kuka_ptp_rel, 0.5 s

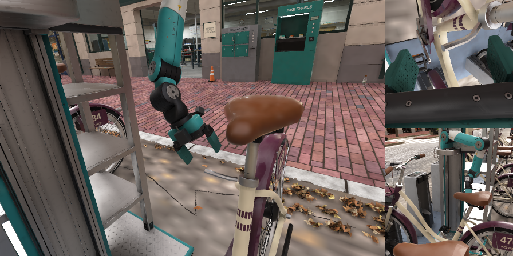R joints -68 90 113 31 -39 163, 456 186 749, 49 13 -86, 84 18 50, 94. Torso joints 839. Camera 713 -230 1031, -52 76 -38, 84 54 -7

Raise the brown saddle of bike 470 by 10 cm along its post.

PTP_REL {A1 8.82, A2 -13.56, A3 21.11, A4 0.90, A5 -9.95, A6 -2.36}
